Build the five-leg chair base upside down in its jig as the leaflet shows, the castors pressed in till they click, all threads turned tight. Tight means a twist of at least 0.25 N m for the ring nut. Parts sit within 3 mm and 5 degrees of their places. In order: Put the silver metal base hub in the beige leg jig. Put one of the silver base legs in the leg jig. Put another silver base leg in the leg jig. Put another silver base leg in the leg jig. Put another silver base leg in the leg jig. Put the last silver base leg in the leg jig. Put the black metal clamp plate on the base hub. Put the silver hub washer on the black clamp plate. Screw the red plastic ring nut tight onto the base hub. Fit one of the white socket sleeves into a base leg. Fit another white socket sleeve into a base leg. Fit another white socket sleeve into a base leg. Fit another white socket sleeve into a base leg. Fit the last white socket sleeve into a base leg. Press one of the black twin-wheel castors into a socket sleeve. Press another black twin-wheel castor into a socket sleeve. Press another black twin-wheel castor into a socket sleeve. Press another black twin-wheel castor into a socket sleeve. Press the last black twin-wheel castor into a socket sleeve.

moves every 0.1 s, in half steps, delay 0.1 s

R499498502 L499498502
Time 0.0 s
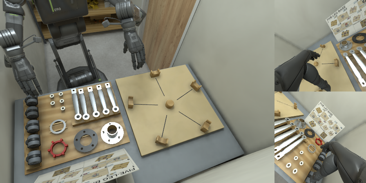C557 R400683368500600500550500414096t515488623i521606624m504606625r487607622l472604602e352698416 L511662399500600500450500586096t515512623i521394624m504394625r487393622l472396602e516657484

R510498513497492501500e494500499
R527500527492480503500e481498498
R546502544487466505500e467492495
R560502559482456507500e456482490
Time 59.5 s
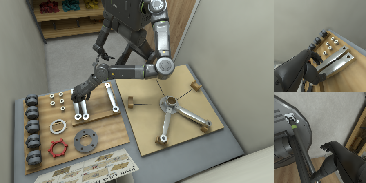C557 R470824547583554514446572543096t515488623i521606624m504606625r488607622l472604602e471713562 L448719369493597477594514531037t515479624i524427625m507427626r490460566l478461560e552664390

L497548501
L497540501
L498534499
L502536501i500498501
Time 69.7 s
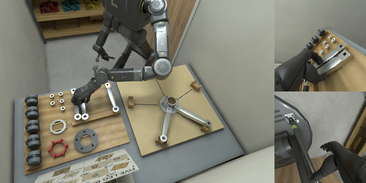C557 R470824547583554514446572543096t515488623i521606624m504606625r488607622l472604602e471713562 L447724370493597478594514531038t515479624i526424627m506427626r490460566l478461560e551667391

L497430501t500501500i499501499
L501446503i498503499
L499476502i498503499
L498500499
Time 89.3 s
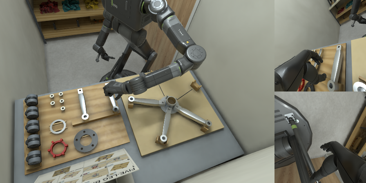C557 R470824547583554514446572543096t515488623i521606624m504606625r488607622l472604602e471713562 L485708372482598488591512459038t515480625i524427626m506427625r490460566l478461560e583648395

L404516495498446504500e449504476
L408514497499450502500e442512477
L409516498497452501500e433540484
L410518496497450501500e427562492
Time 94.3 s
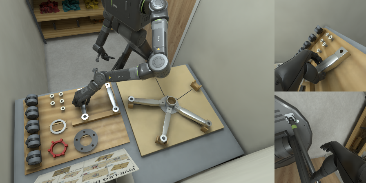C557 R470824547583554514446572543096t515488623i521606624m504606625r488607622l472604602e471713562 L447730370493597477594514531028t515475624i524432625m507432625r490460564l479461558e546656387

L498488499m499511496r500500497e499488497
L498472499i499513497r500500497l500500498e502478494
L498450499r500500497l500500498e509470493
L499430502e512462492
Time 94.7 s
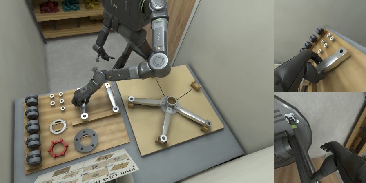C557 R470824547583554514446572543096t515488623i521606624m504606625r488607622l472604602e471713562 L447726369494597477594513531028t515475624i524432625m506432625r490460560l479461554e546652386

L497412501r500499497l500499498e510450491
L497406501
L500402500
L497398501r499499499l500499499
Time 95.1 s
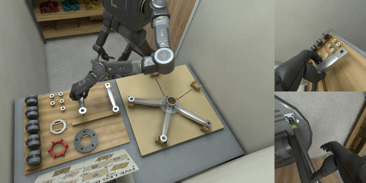C557 R470824547583554514446572543096t515488623i521606624m504606625r488607622l472604602e471713562 L447709369493597477594514531028t515475624i524432626m506432625r491459557l479460552e548645384

L497398501
L497400501e509452500
L497400501r500499499l500499499e507448499
L497402501e506452502
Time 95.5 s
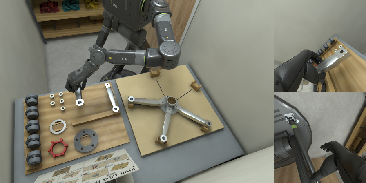C557 R470824547583554514446572543096t515488623i521606624m504606625r488607622l472604602e471712562 L447688369493597477594514531028t515475624i524432625m506432625r490458557l478459552e551635384

L499402502e507458503
L500398500e505458504
L498404499e500462504
L497412501e496464505
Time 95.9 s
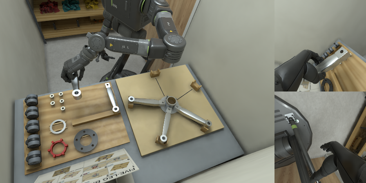C557 R470824547583554514446572543096t515488623i521606624m504606625r488607622l472604602e471713562 L447667370493597477594514531028t515475624i524432625m506432625r490458556l478458551e552625385

L497430501e496470505
L498444499
L497466501
L497482501
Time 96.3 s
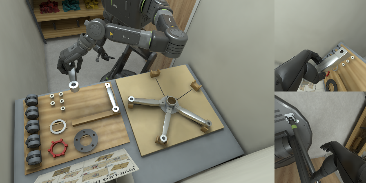C557 R470824547583554514446572543096t515488623i521606624m504606625r488607622l472604602e471713562 L447654370493597477594514531028t515475624i524432625m506432625r490458556l478458551e551619386

hold
hold
hold
B500499502
B502495509
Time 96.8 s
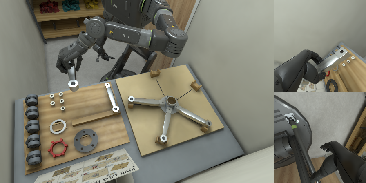C557 R470824547583554514446572543096t515488623i521606624m504606625r488607622l472604602e471713562 L447653370493597477594514531028t515475624i524432625m506432625r490458556l478458551e551618386

B504490518
B506485528
L492498503500500500500 B507480537
B510475546
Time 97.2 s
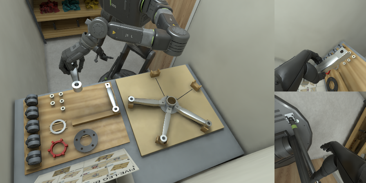C557 R465824547582554518444572540096t515488623i521606624m504606625r488607622l472604602e464712561 L450653368494597477592514536028t515475624i524432625m506432625r490458556l478458551e553618389

B512471554
B513468560
B514465566
B516462571
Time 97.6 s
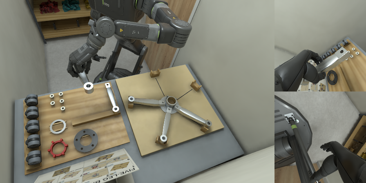C557 R446824544578554531438572531096t515488623i521606624m504606625r488607622l472604602e443713558 L459653366498597476586514550028t515475624i524432625m506432625r490458556l478458551e558618402

B517460576
B518459579
B519457582
B519457582
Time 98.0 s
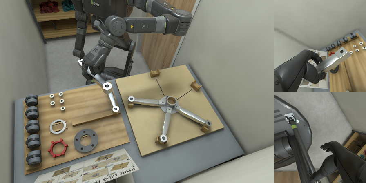C557 R421824535569554548433572516096t515488623i521606624m504606625r488607622l472604602e415713549 L474653364503597477572514567028t515475624i524432625m506432625r490458556l478458551e561618422

B519457582
B518458579
B518459578
B516462574
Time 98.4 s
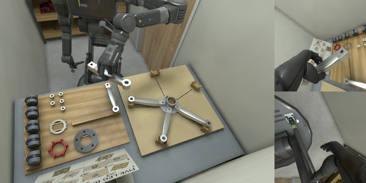C557 R396824519556554563431572499096t515488623i521606624m504606625r488607622l472604602e388712531 L489653366509597478554514583028t515475624i524432625m506432625r490458556l478458551e560618444

B515464569
B514466563
B512470555
B510474549
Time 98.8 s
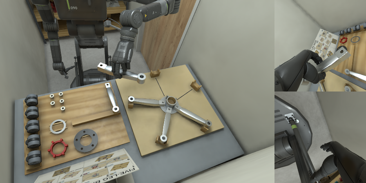C557 R378824500540554574433572484096t515488623i521606624m504606625r488607622l472604602e365713507 L502653371514597481534514593028t515475624i524432625m506432625r490458556l478458551e554618465

Li498513496m500510497r500499500 B508479540
B507484530
B505488522
B502494512
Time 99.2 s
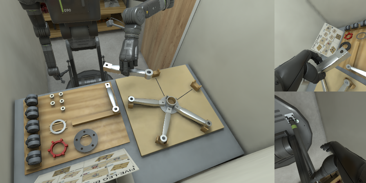C557 R371824489532554578435572477096t515488623i521606624m504606625r488607622l472604602e359713498 L508653375516597482524514596028t515475624i524432625m506432625r490457556l478458551e550618471

hold
hold
hold
hold
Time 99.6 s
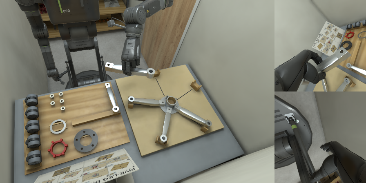C557 R370824487531554579435572476096t515488623i521606624m504606625r488607622l472604602e357713495 L510653376516597482522514597028t515475624i524432625m506432625r490457556l478458551e549618473

hold
hold
hold
hold
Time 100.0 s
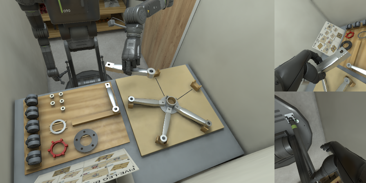C557 R370824487531554579435572476096t515488623i521606624m504606625r488607622l472604602e357712495 L510653376516597483522514597028t515475624i524432625m506432625r490457556l478458551e550618473

L507500505500490500500
L517506512500478500500
L529514519501466498500
L537520525501456498500
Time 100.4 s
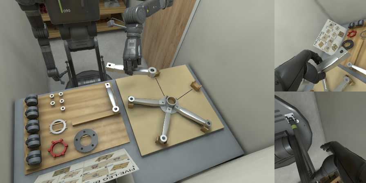C557 R370824487531554579435572476096t515488623i521606624m504606625r488607622l472604602e357712495 L511654377517597484515514598028t514475624i524432625m506432625r490457556l478458551e550618474

L544526528499448497500
L552534531501440498500
L551538533501438498500t504475492e502504501
L549540532501440498500e498502495
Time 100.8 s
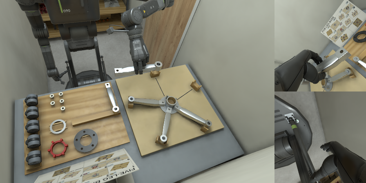C557 R370824487531554578435572476096t515488623i521606624m504606625r488607622l472604602e357713495 L523661384523597493472514595028t514475624i524432625m506432625r490457556l478458551e551620476

L550542530501440498500
L550544530503440499500
L552546531503438499500
L552548531503440497500
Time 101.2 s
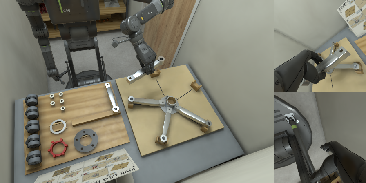C557 R370824487531554578435572476096t515488623i521606624m504606625r488607622l472604602e357713495 L532669391525597502438514577028t516475624i524432625m506432625r490457556l478458551e551622474

L554550532502440496500e493516482
L553550529501440498500
L554554532503440499500
L552556531503440499500
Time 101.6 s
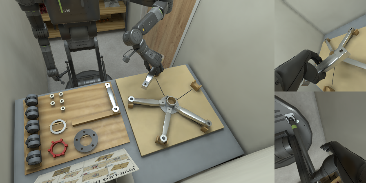C557 R370824487531554578435572476096t515488623i521606624m504606625r488607622l472604602e357713495 L545682400521597515408514538028t516475624i524432625m506432625r490457556l478458551e549628470

L554560532503440499500t502475492
L554560532503440499500
L550558530502444501500e493532486
L544556528500450500500e493528491
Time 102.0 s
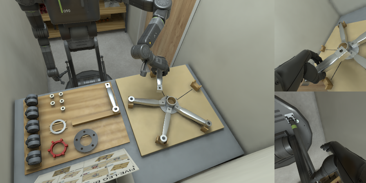C557 R370824487531554578435572476096t515488623i521606624m504606625r488607622l472604602e357713496 L557696407512596525401514495028t515475624i524432625m506432625r490457556l478458551e548636467

L536552522501460498500e492526492
L524542515501472498500e492522492
L510530507500486500500
L502514501500496500500
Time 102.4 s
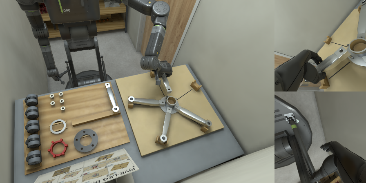C557 R370824487531554579435572476096t515488623i521606624m504606625r488607622l472604602e358712495 L564707412505596527406514469028t515475624i524432625m506432625r490457556l478458551e547641465

L498506499
L496504498
hold
Lt501475492m500510496
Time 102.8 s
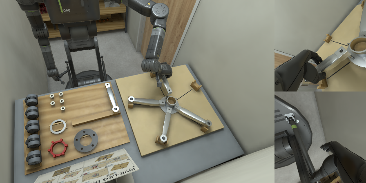C557 R370824487531554579435572476096t515488623i521606624m504606625r488607622l472604602e358712495 L564709412505596527406514468028t515475624i524432625m506432625r490457556l478458551e546642465

hold
hold
hold
hold
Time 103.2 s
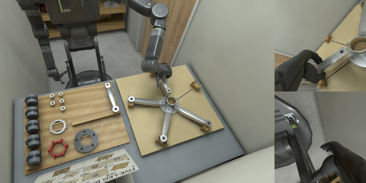C557 R370824487531554579435572476096t515488623i521606624m504606625r488607622l472604602e358712495 L564709412505596527406514468028t514475624i524432625m507432625r490457556l478458551e546642465

L497494501
hold
L498494499
hold
hold
